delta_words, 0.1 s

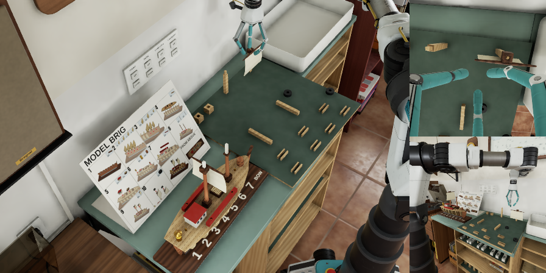R 108 1117 1364, -3 100 1, 90 3 44, 35, tips 0 -24 200, 21 12 199, -21 12 199. Base. Camera 2112, -4 76 64, 100 6 0

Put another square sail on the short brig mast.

R right 12 down 18 away 50 cw 5 open 1t500500500i500500500m500500500 B500500500
